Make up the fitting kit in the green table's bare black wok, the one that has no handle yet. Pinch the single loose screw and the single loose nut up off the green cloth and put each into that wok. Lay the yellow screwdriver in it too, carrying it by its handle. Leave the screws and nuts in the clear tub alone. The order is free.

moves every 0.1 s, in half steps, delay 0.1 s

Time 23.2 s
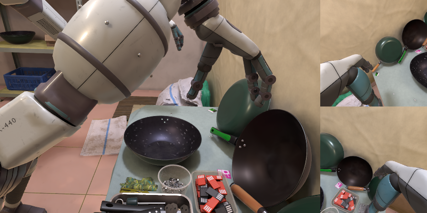C527 R540543355500600500600500493119t521486652i530630654m506630655e436554303 L510548511500600500400500508119t521513652i530370654m506370654e388549537

hold
Li499500500m500502500
Li497500500m500524498
L500500500i494500500m500554482
Li493500499m502566454
Lm503548449
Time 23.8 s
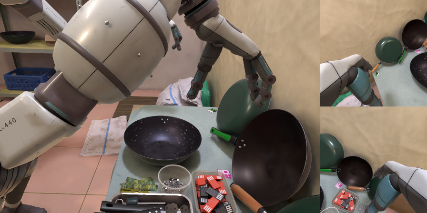C527 R540543355500600500600500493119t521486652i530630654m506630655e436554303 L510548511500600500400500508102t521514652i525371653m505411645e388549537

Lm502521463
hold
Lm500502492
Li499501500m500500494
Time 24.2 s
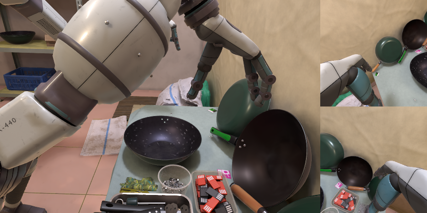C527 R540543355500600500600500493119t521486652i530630654m506630655e436554303 L510548511500600500400500508083t521514652i522375654m508446598e388549537

L502508499t500497501i499504500
L502518501t500493501i500507500
L507536502t500490501i500507499
L511556503t500489501i500507499
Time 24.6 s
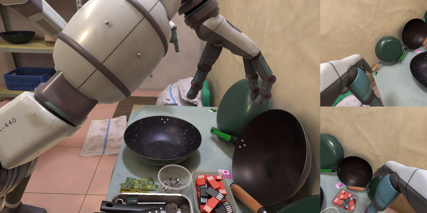C527 R540543355500600500600500493119t521486652i530630654m506630655e436554303 L510550511500600500400500508074t522509653i521383656m508445593e387550537

L513568502t500490500i500507499
L513570502t500490500i500508500
L514572504t500489500i500510496
L513572502t500491498i501511490
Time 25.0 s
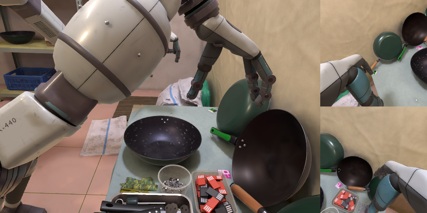C527 R540543355500600500600500493119t521486652i530630654m506630655e436554303 L513564512499600500400499508056t522495653i522393655m508445593e385554534

L513572502t500490493i502510485
L514570504t502490487i503509485e493524477
L513572502t502489482i502508490e493524475
L513572502i502509496e495522476
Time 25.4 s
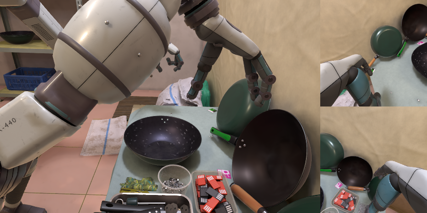C527 R540543355500600500600500493119t521486652i530630654m506630655e436554303 L516580512499600499400500508034t523481644i524408637m508445593e383558530

L514570504502500499500t500493492i501510499
L513572502t500492498i501511500
L513572502t500490499i500505500
L513572502i500504500
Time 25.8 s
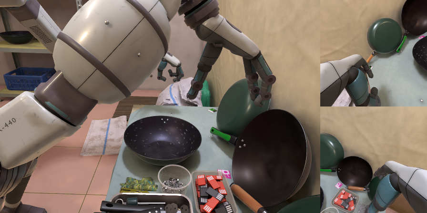C527 R540543355500600500600500493119t521486652i530630654m506630655e436554303 L519595513499600500400499508018t524471633i526420635m508445593e383562525

L513572502t500493500i500502500
L511570503t500500501i500501500
L511570503t501500499i501506498m500500498
L511572501t500502500i500501500m501500500
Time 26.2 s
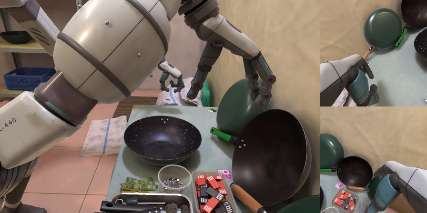C527 R540543355500600500600500493119t521486652i530630654m506630655e436554303 L522611514499600500400499508011t524465634i526422635m508445593e383566521

L507572502t500497500m500500501
L502568501t500498500i500501500m500500501
L499558498t501493497i501506497m500500497
L499542498t500498500i500499500m500501500
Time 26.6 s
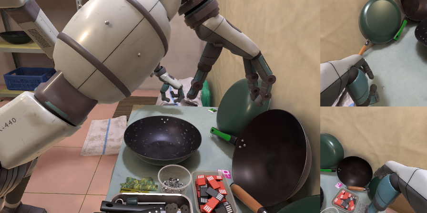C527 R540543355500600500600500493119t521486652i530630654m506630655e436554303 L523626514499600500400500508008t524463633i527424635m508445593e384569517

L500522500t500499501m500500501
hold
L500500500
hold
hold
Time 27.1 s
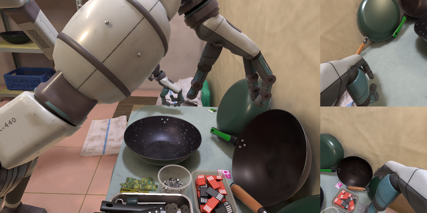C527 R540543355500600500600500493119t521486652i530630654m506630655e436554303 L523630514500600500400500508007t524461634i526423635m508446593e384570516

L499506498
L501516496
L500528492e501512483
L500536487
L499538490
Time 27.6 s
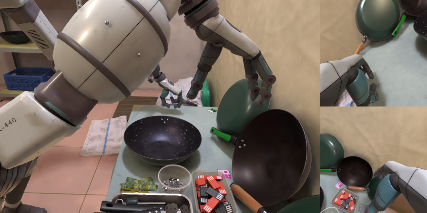C527 R540543355500600500600500493119t521486652i530630654m506630655e436554303 L523634512500600500400500507007t524461634i526423635m508446593e384572513

L501532496
L499526498
L499522498
L500514500
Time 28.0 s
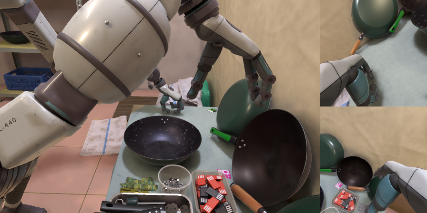C527 R540543355500600500600500493119t521486652i530630654m506630655e436554303 L523640511500600500400500507007t524461634i526423635m508446593e385573511

hold
L498502501
hold
Lt500499500
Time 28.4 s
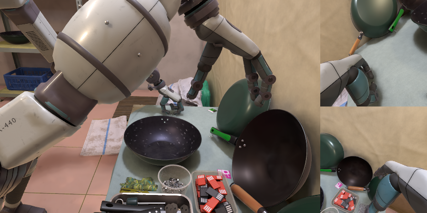C527 R540543355500600500600500493119t521486652i530630654m506630655e436554303 L523642511500600500400500507007t524461634i526423635m508446593e385573511

Lt500496500i500503501
Lt499495500i500504501
Li500504501
Lt500496500i501505500
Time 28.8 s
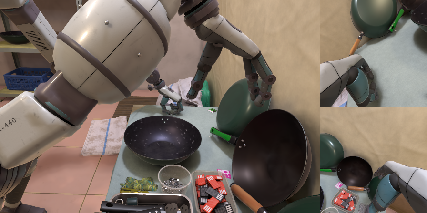C527 R540543355500600500600500493119t521486652i530630654m506630655e436554303 L523641511500600500400500507001t524458633i527426635m508446593e385573511

Li500505500
Lt500497499i500505500
Lt500496500i500504501
Lt500501499i500499500
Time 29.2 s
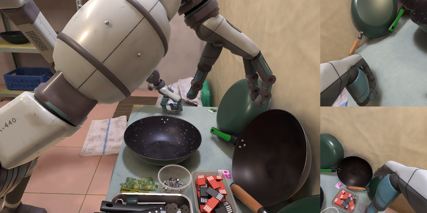C527 R540543355500600500600500493119t521486652i530630654m506630655e436554303 L523641511500600500400500507000t524455633i527431635m508446593e385573511

Lt501498499i501501499m500500499
Lt501497498i501502498m500501496
L500498500i500503499
L500490500m500500496
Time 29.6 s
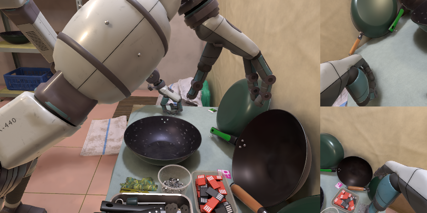C527 R540543355500600500600500493119t521486652i530630654m506630655e436554303 L523642511500600500400500507000t524454633i528431635m509446591e385573511

L502482501m500500496
L502480499m500500496
L500470500m500500496
L500454500
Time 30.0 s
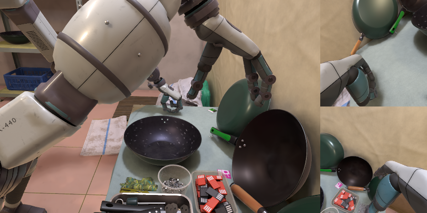C527 R540543355500600500600500493119t521486652i530630654m506630655e436554303 L523638511500600500400500507000t524454633i527431635m509446586e385572511

L500450500m500500497
L500460500
L502476501m500499497
L502490501
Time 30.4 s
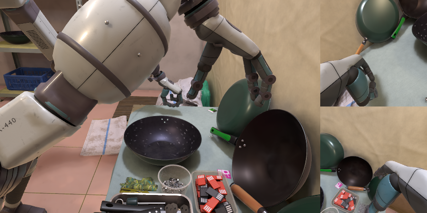C527 R540543355500600500600500493119t521486652i530630654m506630655e436554303 L523629511500600500400500507000t524454633i527431635m509446582e384571514

hold
hold
L499492488
L497484474
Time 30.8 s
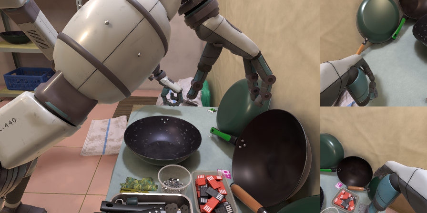C527 R540543355500600500600500493119t521486652i530630654m506630655e436554303 L523628511500600500400500507000t524454633i527431635m509445581e384571515

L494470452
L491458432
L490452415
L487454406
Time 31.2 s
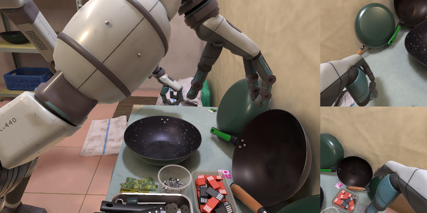C527 R540543355500600500600500493119t521486652i530630654m506630655e436554303 L522621500500600500400500507000t524454633i527431635m509445581e383572512

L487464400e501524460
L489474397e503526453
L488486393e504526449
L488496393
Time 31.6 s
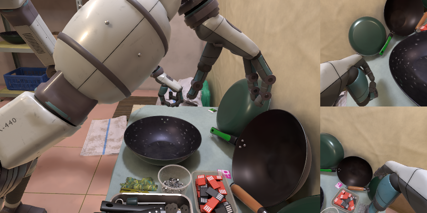C527 R540543355500600500600500493119t521486652i530630654m506630655e436554303 L519614478500600500400500507000t524454633i527432635m509445581e382577505

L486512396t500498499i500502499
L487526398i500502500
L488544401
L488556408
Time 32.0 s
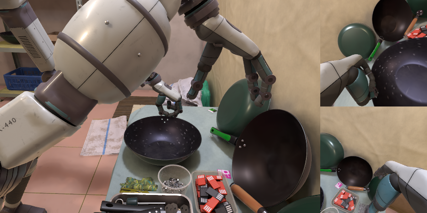C527 R540543355500600500600500493119t521486652i530630654m506630655e436554303 L516617456500600500400500508000t524452632i528434634m509445580e382582493

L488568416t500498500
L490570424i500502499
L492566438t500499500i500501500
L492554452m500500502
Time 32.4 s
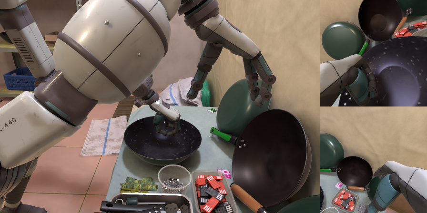C527 R540543355500600500600500493119t521486652i530630654m506630655e436554303 L514631438500600500400500508000t524451633i528434634m509445580e380587480

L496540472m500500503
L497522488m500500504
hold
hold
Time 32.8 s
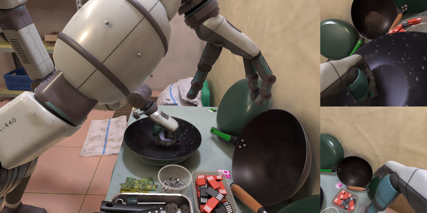C527 R540543355500600500600500493119t521486652i530630654m506630655e436554303 L513638433500600500400500507000t524451633i528434635m509445584e379589474

hold
L501488502i500500499m500501501
L501472504t500504500i499495500m500501504
L501446518498498501500t500508501i499490500m500502505
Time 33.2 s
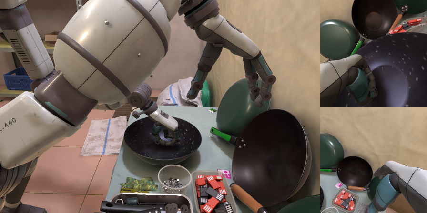C527 R540543355500600500600500493119t521486652i530630654m506630655e436554303 L513637433500600500400500508000t524452633i528434635m509446585e379589475

L501426533496498501500t500509501i499490501m500501505
L503414547494498500500m500500503
L504414557494498500500m500499503
L504426572494498502500
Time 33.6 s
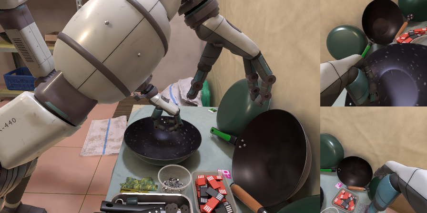C527 R540543355500600500600500493119t521486652i530630654m506630655e436554303 L513621441500600497400501506005t524460633i527423635m509447591e380587480

L505444588494498502500
L506468600494496502500
L505490605494496502500
L504522599492498500500
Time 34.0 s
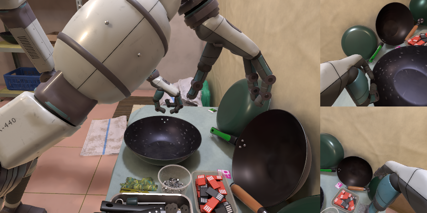C527 R540543355500600500600500493119t521486652i530630654m506630655e436554303 L514611460500600493400500504006t524461634i527423635m509446592e381583491

L504548586492498500500
L502570551494496500500
L500580521496496499500
L499568502
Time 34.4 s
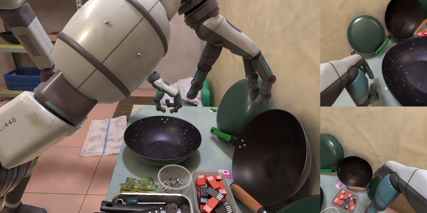C527 R540543355500600500600500493119t521486652i530630654m506630655e436554303 L515622474500599487400500502006t524461634i527423635m509446593e378580499

L500542500
L500518500500500500500
hold
hold
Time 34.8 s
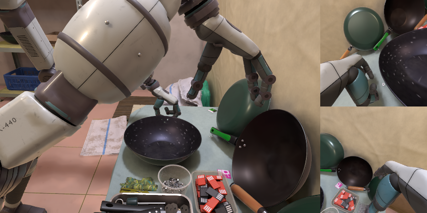C527 R540543355500600500600500493119t521486652i530630654m506630655e436554303 L515630475499599486400500502006t524461634i527423635m509446593e376582497

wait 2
L500510492
L499520484
L501532475
L502540470
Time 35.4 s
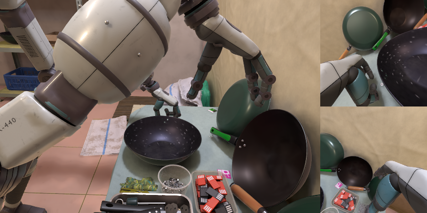C527 R540543355500600500600500493119t521486652i530630654m506630655e436554303 L515632473499599486400500502006t524461634i527423635m509446593e376582496

L501540475
L500530485
L500524494
L499520496
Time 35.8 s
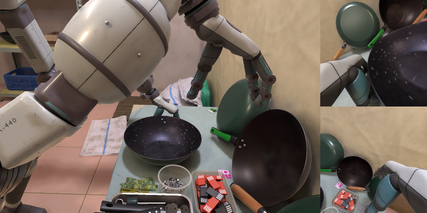C527 R540543355500600500600500493119t521486652i530630654m506630655e436554303 L515639468499599486400500502006t524461634i527423635m509446593e376584491

L499512498
hold
hold
Lt500495500i500504500
Lt500494500i500505500
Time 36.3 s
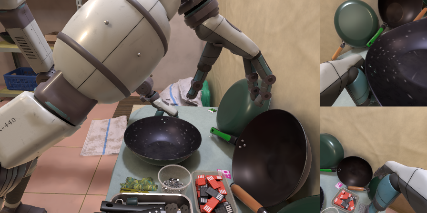C527 R540543355500600500600500493119t521486652i530630654m506630655e436554303 L515642468500599486400500502006t524461633i527423635m509446593e376584491

Li500505500
Lt500497500i501505500
Lt500498500i501505500
Lt500498500i501505500
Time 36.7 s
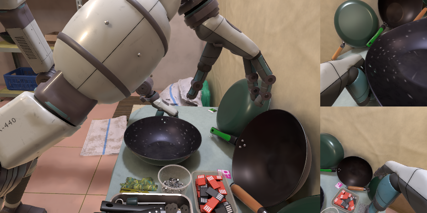C527 R540543355500600500600500493119t521486652i530630654m506630655e436554303 L515642468500599486400500502000t524455633i527428635m509446593e376584491

Lt500501500i499500500
Lt500499499i500501499m500500499
Li500502498m500501496
Lt501497499i501503499
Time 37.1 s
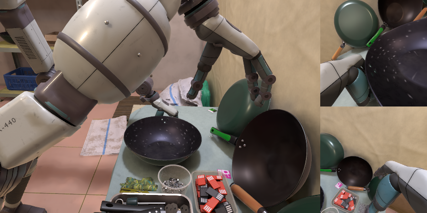C527 R540543355500600500600500493119t521486652i530630654m506630655e436554303 L515642468500599486400500502000t524455633i527431635m509446592e376584491

L498498501m500500496
L499492502m500500496
L501486504i500503499m500500496
L501480504t500497499m500500496
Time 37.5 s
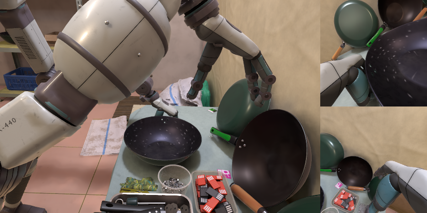C527 R540543355500600500600500493119t521486652i530630654m506630655e436554303 L515641468500599486400500502000t525454633i528431635m509446587e376584491

L502468506t500498499i500502499
L501454510m500499499
L501450512t500499500
L501458510m500499501
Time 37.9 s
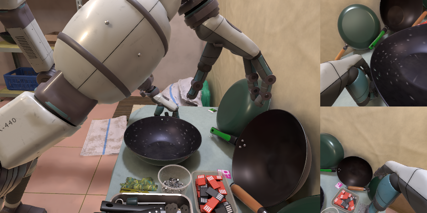C527 R540543355500600500600500493119t521486652i530630654m506630655e436554303 L515634469500599486400500502000t524454633i527431635m509446583e376583493

L500474506
hold
L500498500
hold
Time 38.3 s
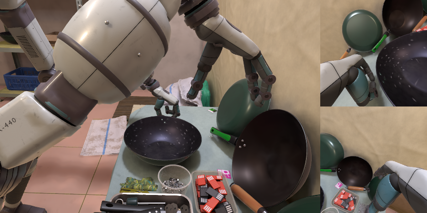C527 R540543355500600500600500493119t521486652i530630654m506630655e436554303 L515628471500599486400500502000t524455633i528432635m509445584e377582495

hold
L500490500
L500476500
L500450500502500499500
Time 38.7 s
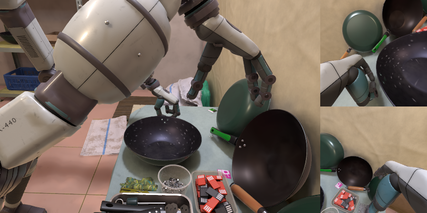C527 R540543355500600500600500493119t521486652i530630654m506630655e436554303 L515627471499599486400500502000t524455633i528432635m509445584e377582495

L501428498504500499500
L501414489504500501500e518496503
L499412475504500501500
L498426451506500500500t500497499m500500501
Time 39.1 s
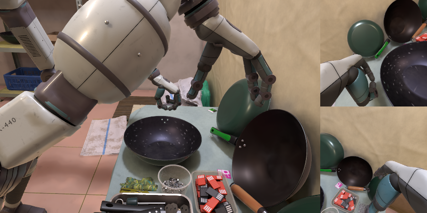C527 R540543355500600500600500493119t521486652i530630654m506630655e436554303 L515611469500599489400500502000t524455633i528432635m509445584e379581497

L498446428506500500500
L495480410507500502500
L495510406i500503499m500500499
L496542416504500501500i500502499
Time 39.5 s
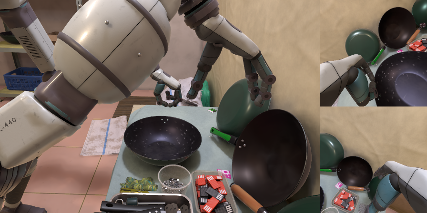C527 R540543355500600500600500493119t521486652i530630654m506630655e436554303 L514603453500600493400500501000t524454633i527432635m509445585e384583491

L496566430506500500500
L494584445
L496590457504502499500m500500501
L496592466504502499500
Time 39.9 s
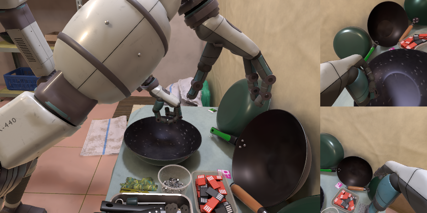C527 R540543355500600500600500493119t521486652i530630654m506630655e436554303 L513617440499600497400499501000t524454633i527432635m509445584e383586481

L498588471504500499500
L498576478504500499500m500500499
L497558484t501497498i501503499
L497538490t501496498m500500498
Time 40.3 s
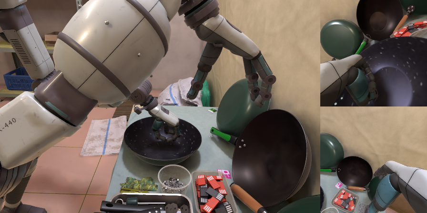C527 R540543355500600500600500493119t521486652i530630654m506630655e436554303 L513635434499600500400499502000t524454633i527432635m509445584e380588475

L499526496t501497499
L500514500t500499500i500501499m500499500
L500508500t500501500i500500499m500500501
Li500499500
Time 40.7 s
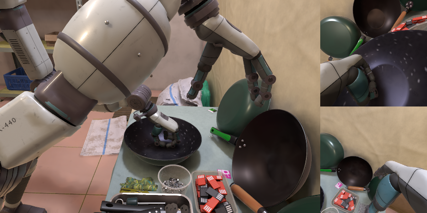C527 R540543355500600500600500493119t521486652i530630654m506630655e436554303 L513640433500600500400500502000t524454633i528432635m509445583e379589473

Lt500502500
Lt500503500i499496500m500500502
Lt500506500i499493500m500500505
Lt500506500i499492500m500500506
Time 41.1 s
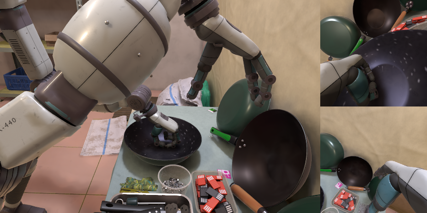C527 R540543355500600500600500493119t521486652i530630654m506630655e436554303 L513640433500600500400500502000t524456633i527429635m509445585e379589473

Lt500504500m500500506
hold
L500498500
L501488502m500500501
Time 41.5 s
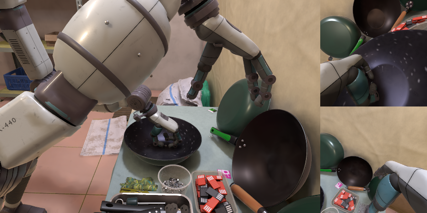C527 R540543355500600500600500493119t521486652i530630654m506630655e436554303 L513640433500600500400500502007t524461633i527422636m509445592e379589473

L498474507
L495454520
L493436533
L490422545
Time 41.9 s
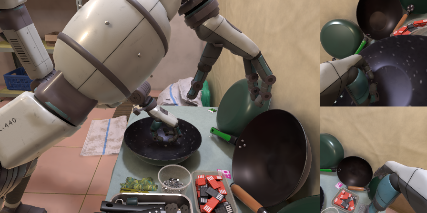C527 R540543355500600500600500493119t521486652i530630654m506630655e436554303 L512632436500600500400500502007t524462633i527422636m509445592e378589475

L487418554
L485424563
L483434572
L480452583
